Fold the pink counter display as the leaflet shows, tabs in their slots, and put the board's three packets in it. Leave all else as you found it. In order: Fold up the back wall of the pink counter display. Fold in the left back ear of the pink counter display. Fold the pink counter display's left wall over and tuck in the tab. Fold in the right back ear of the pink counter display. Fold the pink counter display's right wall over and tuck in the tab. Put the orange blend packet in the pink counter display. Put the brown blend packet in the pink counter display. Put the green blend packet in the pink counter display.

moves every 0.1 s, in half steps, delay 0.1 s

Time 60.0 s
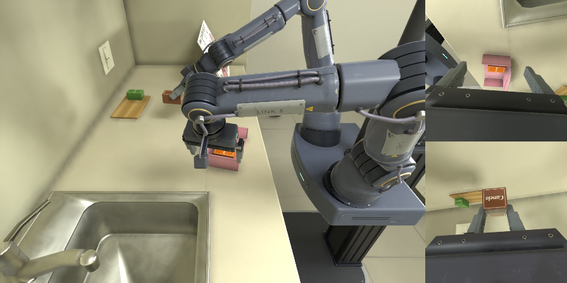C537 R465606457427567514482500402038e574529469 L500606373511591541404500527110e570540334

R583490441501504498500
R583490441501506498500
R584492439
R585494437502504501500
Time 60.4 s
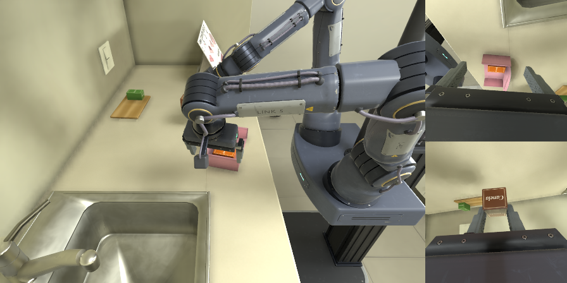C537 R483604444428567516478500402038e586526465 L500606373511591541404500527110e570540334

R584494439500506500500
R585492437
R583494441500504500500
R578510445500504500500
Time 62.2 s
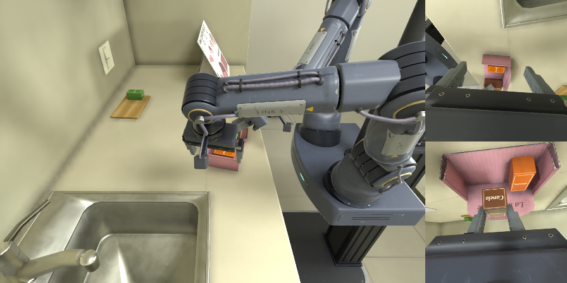C537 R514618421429567521472500404038e597526450 L500606373511591541404500527110e569540334

hold
R500510503
R498536503
R495558504500498500500
R494564505e479520446
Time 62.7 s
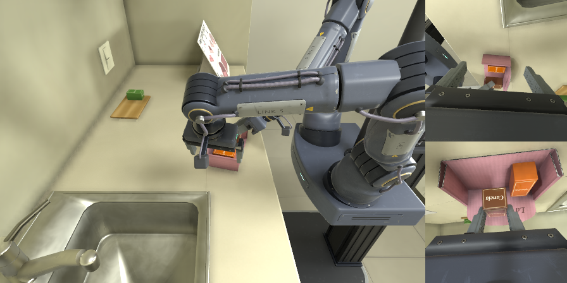C537 R513623421429567521472500404038e596527447 L500606373511591541404500527110e569540334

R495556504e481520450
R498532496e488516468
R498508486e493508485
R496498475e491506489
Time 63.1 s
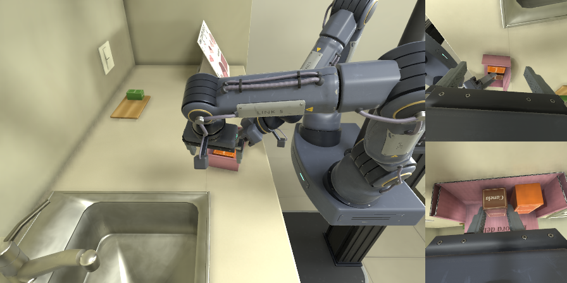C537 R512633420429567520473500404038e593531436 L500607373511591541404500527110e569540334

R494498477
R499500492
R505502503
hold
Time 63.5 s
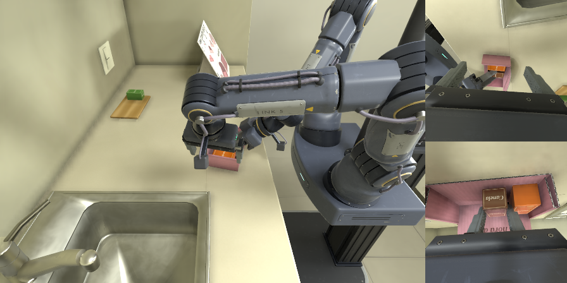C537 R511633417429567520473500404038e591532434 L500606373511591541404500527110e569539334

hold
hold
R502498501500500500515
R502498501499500502506
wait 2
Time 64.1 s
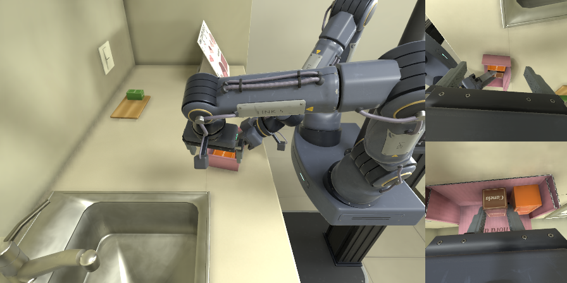C537 R511633417429567520473500404038e592532434 L500606373511591541404500527110e569539334

hold
hold
R506482502
R512440501
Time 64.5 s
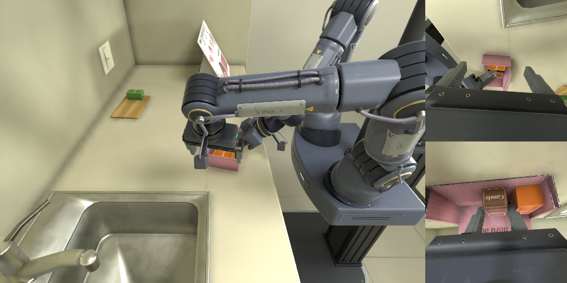C537 R511633417428567520473500404044e592532434 L500606373511591541404500527110e569539334

R516406499
R512392501
R494408515501502498508
R463442542
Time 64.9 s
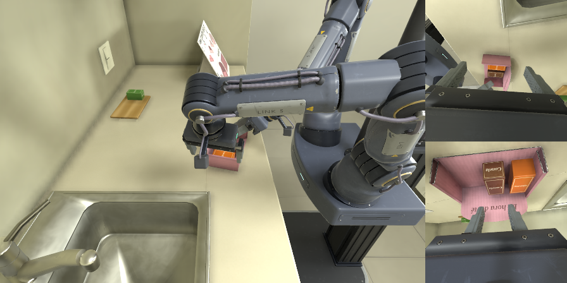C537 R513616417428567520473500404044e596526449 L500606373511591541404500527110e569539334

R437474566502502501500
R427496576
R427502581
R429502577499502502500
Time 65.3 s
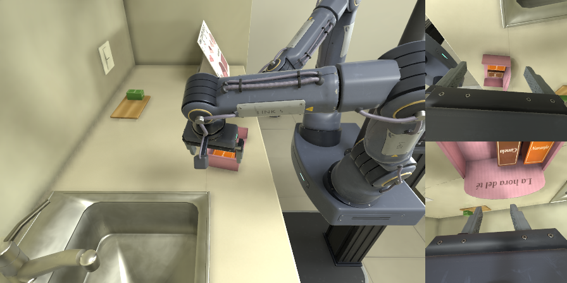C537 R501608429429567521472501404052e592525458 L500606373511591541404500527110e569540334

R428502579
R427504576
R426504578
R428504579500502500500
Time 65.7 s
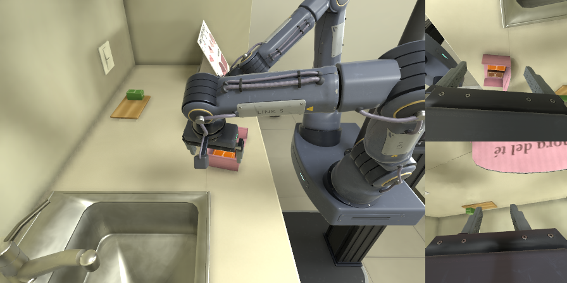C537 R485610445429567522471500404052e585526462 L500606373511591541404500527110e570539334

R428504579
R427506576
R426508578
R430508576
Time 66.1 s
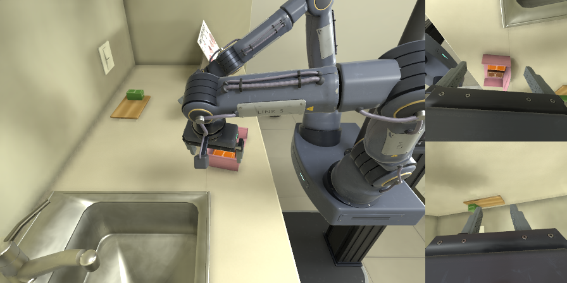C537 R466611465430567522470500405052e571531467 L500606373511591541404500527110e570539334

R429508577499502502500
R429510577
R426510578
R429510577
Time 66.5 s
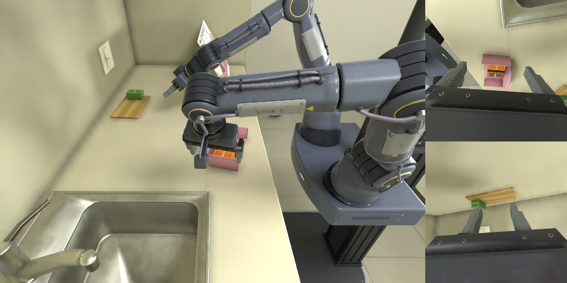C537 R452613479430567523469500405052e562536473 L500606373511591541404500527110e570539334

R430512576500502500500
R428512574
R427510573
R427510576
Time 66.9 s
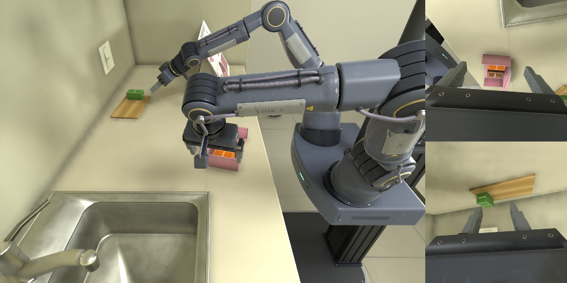C537 R436616496430568524468500405052e550547484 L500606373511591541404500527110e570539334

R440510565
R470504535
R494498505
hold
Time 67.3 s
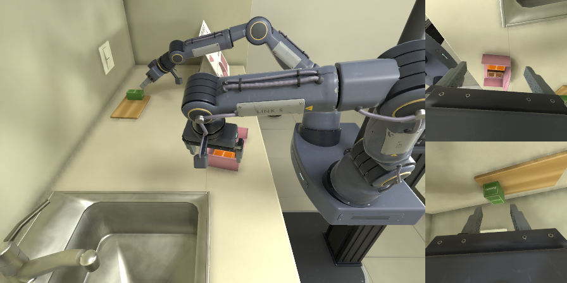C537 R423619510430568523468500405052e541559492 L500606373511591541404500527110e570539334

hold
hold
hold
R504498498
hold
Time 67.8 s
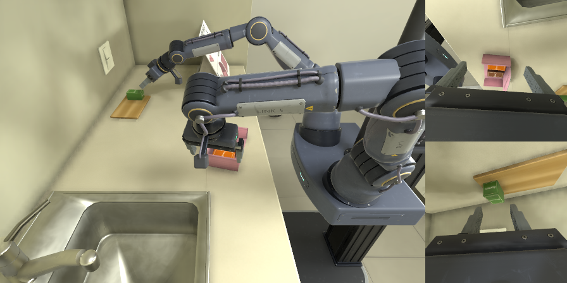C537 R423618509430567523468500405052e541559492 L500606373511591541404500527110e570539334

R504498498
hold
hold
R468512512502500501523
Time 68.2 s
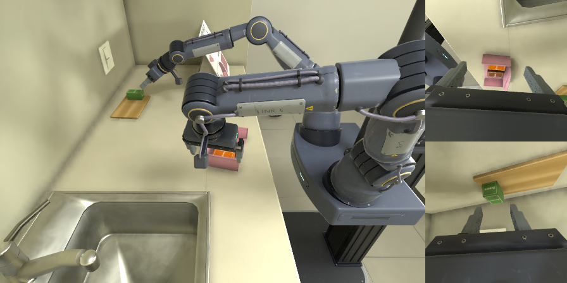C537 R424618509430567523468500405052e541559492 L500606373511591541404500527110e570539334

R433526522
R435546523
R456550518
R479542510
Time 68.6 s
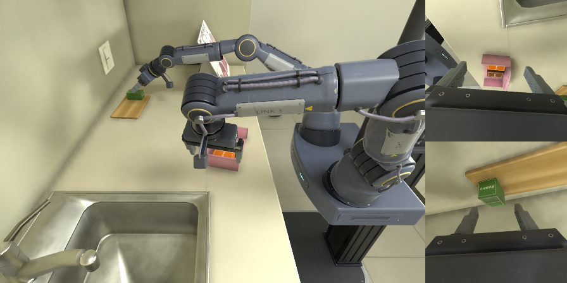C537 R412626513430567524468500405075e532574491 L500607373511591541404500527110e570539334

R495532504
R502516501
hold
hold
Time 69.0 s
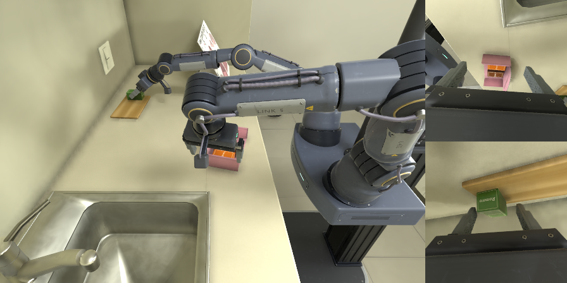C537 R410632514430567524468500405075e529582491 L500606373511591541404500527110e570539334

R504498498500500500460
R504498498500500500460
R503498500500500500460
hold
R503498500500500500460
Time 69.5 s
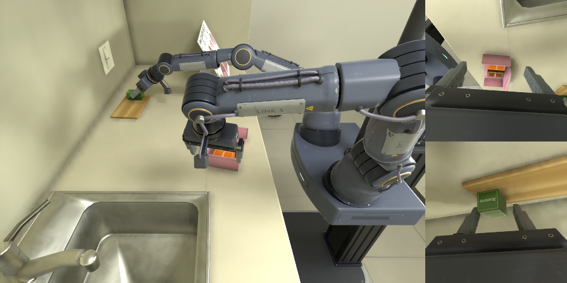C537 R410632514430567524468501405049e529582491 L500606373511591541404500527110e570539334

R503498500500500500460
R503498500500500500490
R503498500499500502490
R503498500499500502490
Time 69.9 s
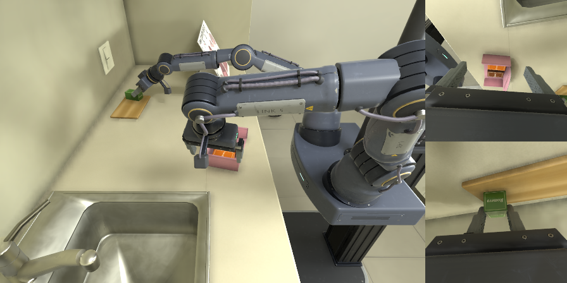C537 R410632514430567524468500405039e529583491 L500606373511591541404500527110e570539334

hold
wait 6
R504496501
hold
hold
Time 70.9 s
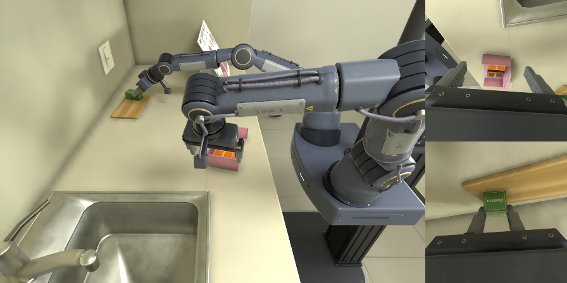C537 R410631514429567524468500405039e529582491 L500606373511591541404500527110e570539334

R503498500
R503496500
R507462497
R515420493
R533420477
R554452462
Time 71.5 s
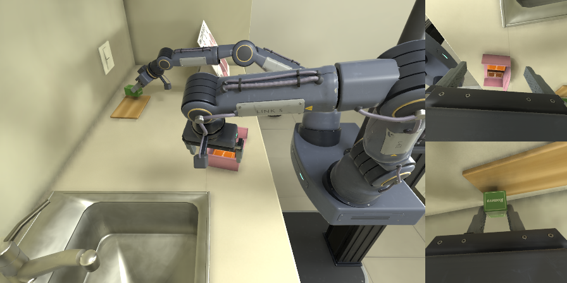C537 R411623513429567524468500405039e531577491 L500606373511591541404500527110e570539334

R566470451
R576476443
R584478436500498497500e560418476
R587478434e562426475
